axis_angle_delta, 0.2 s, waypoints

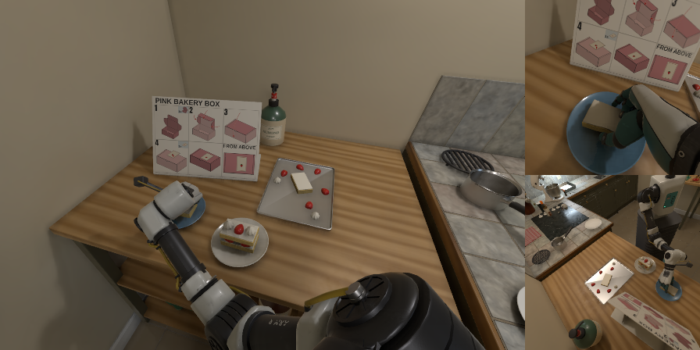R 623 -236 888, 37 17 -91, 53 -84 6, 39, tips 15 10 125, 15 84 126, 6 43 74, -10 40 66, -21 39 59. Base. Head -45 37. Camera 75 -63 1446, 54 -56 -63, -70 -71 3

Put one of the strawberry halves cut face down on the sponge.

position: 0.0 0.0 0.0; rotation: 0.07 -0.13 -0.99 0.7; gripper: 4.5; thumb: 0.0 -0.4 0.0; index: 0.0 0.3 0.0; middle: 0.0 0.0 0.0; ring: 0.0 0.0 0.0; little: 0.1 0.0 -0.1
base: 0.0 0.0 0.0
head: 0.9 -0.1
